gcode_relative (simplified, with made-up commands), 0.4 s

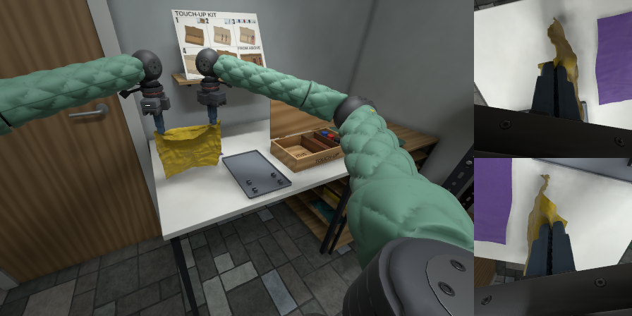R 779 -391 234, 0 -1 -100, -97 -26 0, 2. L 814 -198 235, 0 0 -100, 82 -58 0, 2. Base. Head -35 32. Camera 137 -57 523, 69 -48 -54, -57 -82 0

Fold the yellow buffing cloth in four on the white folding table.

T1 G91 G1 X-34.0 Y6.1 Z-31.6 A0.0 B0.0 C0.0 S0.0
T2 G91 G1 X-34.1 Y5.9 Z-31.8 A0.0 B0.0 C0.0 S0.0
